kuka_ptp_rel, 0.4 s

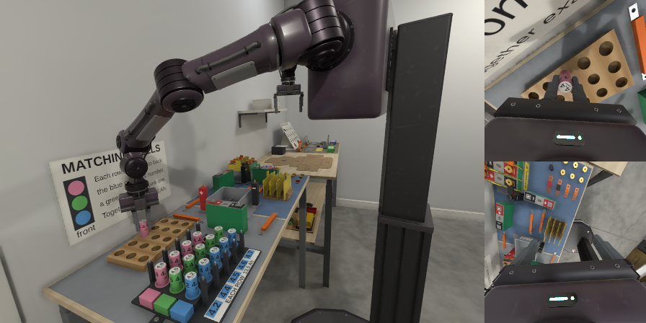R joints 161 62 -146 123 -84 29 -168, 381 -320 404, 0 0 -100, -82 -57 0, 110. L joints 71 36 -104 42 -59 8 76, 584 382 55, 5 -2 -100, -41 -91 0, 25. Torso joints 856. Base. Camera -94 710 407, 59 -78 -22, -80 -59 -5

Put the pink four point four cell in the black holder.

R: PTP_REL {A1 0.09, A2 0.10, A3 -0.03, A4 0.08, A5 -0.06, A6 -0.03, A7 -0.01}
L: PTP_REL {A1 3.72, A2 4.52, A3 1.77, A4 7.52, A5 -4.00, A6 -2.53, A7 1.41}
L: GRIP(0.0)
